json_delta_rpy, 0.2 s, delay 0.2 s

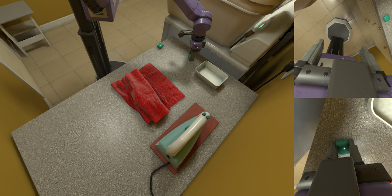R 618 -362 13, 10 -1 -100, -11 -99 0, 31. L 357 -29 310, 0 0 -100, 0 -100 0, 94. Camera 351 -990 586, 2 49 -87, 100 5 5

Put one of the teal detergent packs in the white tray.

{"right": {"position": {"x": 5.0, "y": -8.1, "z": 31.6}, "rotation": {"roll": -1.4, "pitch": -3.1, "yaw": -5.6}, "grip": 0.30}}
